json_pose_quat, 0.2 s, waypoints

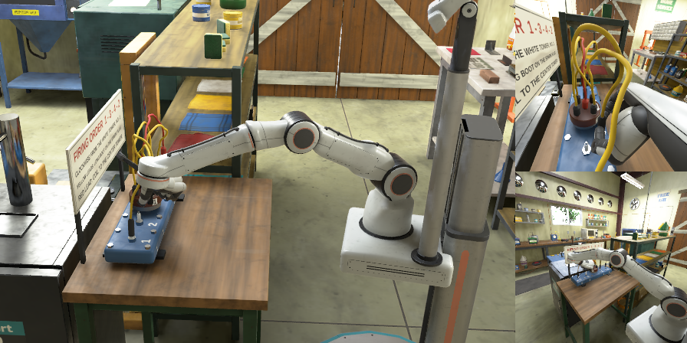R 799 148 150, 48 -23 -85, -27 -96 12, 4, tips 24 48 155, 26 81 156, 9 64 89, -15 61 80, -31 59 73. Base. Camera 121 1640 1007, 20 -88 -43, -97 -23 2
{"arm": {"position": [0.799, 0.148, 0.150], "rotation": [0.092, 0.954, -0.114, 0.262], "gripper": 0.004, "thumb": [0.024, 0.048, 0.155], "index": [0.026, 0.081, 0.156], "middle": [0.009, 0.064, 0.089], "ring": [-0.015, 0.061, 0.080], "little": [-0.031, 0.059, 0.073]}, "base": [0.000, 0.000, 0.000]}

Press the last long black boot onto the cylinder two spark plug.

{"arm": {"position": [0.835, 0.164, 0.134], "rotation": [0.051, 0.949, -0.150, 0.273], "gripper": 0.000, "thumb": [0.026, 0.068, 0.146], "index": [0.029, 0.063, 0.147], "ring": [-0.015, 0.062, 0.079], "little": [-0.030, 0.058, 0.073]}, "base": [0.001, 0.000, 0.000]}
